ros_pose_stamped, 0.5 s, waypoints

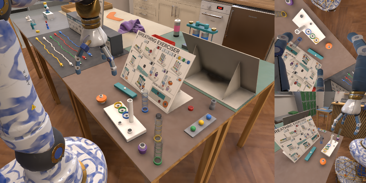R 382 116 303, 0 0 -100, 0 100 0, 135, tips 0 -76 147, 65 38 147, -65 38 147. Base. Camera -23 -377 658, 62 49 -61, 59 -80 -3
pose: {position: {x: 0.3823, y: 0.1158, z: 0.3031}, orientation: {x: 0.000, y: 1.000, z: 0.000, w: 0.000}}
gripper: {position: 0.1350}
thumb: {thumb_x: 0.0000, thumb_y: -0.0756, thumb_z: 0.1470}
index: {index_x: 0.0654, index_y: 0.0377, index_z: 0.1472}
middle: {middle_x: -0.0654, middle_y: 0.0377, middle_z: 0.1472}
base: {forward: 0.0000, left: 0.0000, turn_left: 0.000}

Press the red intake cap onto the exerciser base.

pose: {position: {x: 0.4251, y: 0.0536, z: 0.2755}, orientation: {x: 0.000, y: 1.000, z: 0.000, w: 0.000}}
gripper: {position: 0.0987}
thumb: {thumb_x: 0.0000, thumb_y: -0.0608, thumb_z: 0.1466}
index: {index_x: 0.0466, index_y: 0.0266, index_z: 0.1467}
middle: {middle_x: -0.0466, middle_y: 0.0266, middle_z: 0.1467}
